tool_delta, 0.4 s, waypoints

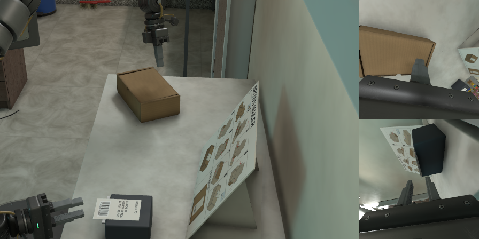R -228 931 1022, 91 0 41, 0 100 0, 30. L -44 845 1666, 15 94 -31, 41 -34 -85, 0. Base. Camera 1010, 2 54 84, 100 -3 0

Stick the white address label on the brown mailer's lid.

R513503530 L500500500 B500500500
